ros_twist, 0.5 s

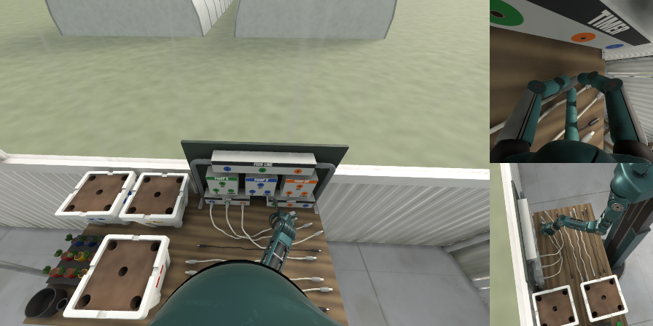R 447 -271 800, 33 -62 -71, -60 -72 35, 16, tips 0 -12 154, 18 10 152, -15 9 153. Base. Camera 110 -9 1623, 67 -7 -74, -10 -100 0

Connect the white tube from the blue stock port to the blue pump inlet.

twist: {linear: {x: -0.013, y: 0.064, z: 0.080}, angular: {x: 0.02, y: 0.01, z: 0.50}}
gripper: {position: 0.001}
thumb: {thumb_x: 0.000, thumb_y: 0.000, thumb_z: 0.000}
index: {index_x: 0.000, index_y: 0.000, index_z: 0.000}
middle: {middle_x: 0.000, middle_y: 0.000, middle_z: 0.000}
cmd_vel: {linear: {x: 0.000, y: 0.000}, angular: {z: 0.000}}
